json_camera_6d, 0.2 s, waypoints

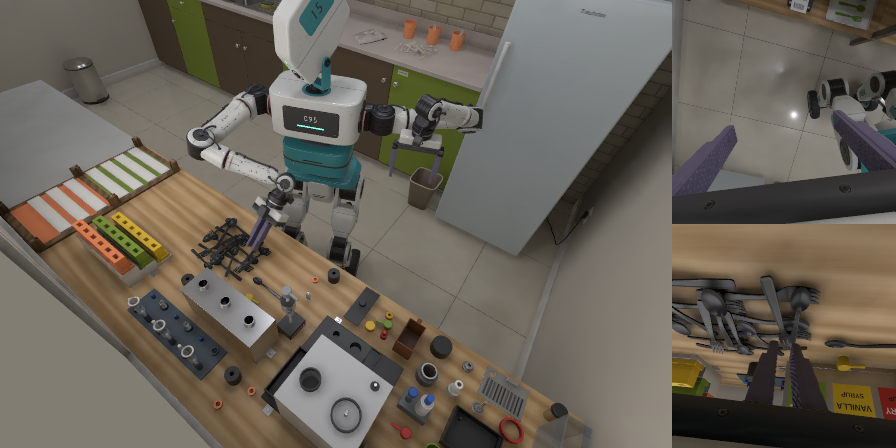R -296 76 1187, -50 84 24, 71 55 -45, 16. L 262 -169 1171, -4 66 75, -97 -20 13, 128. Base. Camera 1016, 4 -66 -75
{"right": {"position": [-0.296, 0.076, 1.187], "rotation": [0.501, 0.054, 0.864, 0.709, 0.547, -0.445], "gripper": 0.016}, "left": {"position": [0.262, -0.169, 1.171], "rotation": [-0.238, 0.719, -0.653, -0.971, -0.202, 0.131], "gripper": 0.128}, "base": [0.000, 0.000, 0.000]}

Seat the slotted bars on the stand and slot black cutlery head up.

{"right": {"position": [-0.285, 0.089, 1.195], "rotation": [0.470, 0.041, 0.881, 0.745, 0.517, -0.422], "gripper": 0.016}, "left": {"position": [0.262, -0.169, 1.171], "rotation": [-0.238, 0.719, -0.653, -0.971, -0.203, 0.130], "gripper": 0.128}, "base": [0.000, 0.000, 0.000]}
